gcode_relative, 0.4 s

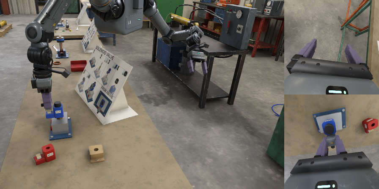R 11 -650 137, 0 0 -100, 66 -75 0, 27. L 487 79 129, 39 -57 -73, -68 -71 19, 94. Base. Camera 688 -1261 619, -34 82 -45, 91 41 5

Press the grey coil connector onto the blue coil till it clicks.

T1 G91 G1 X0.0 Y0.1 Z-4.4 A0.0 B0.0 C0.0 S0.0
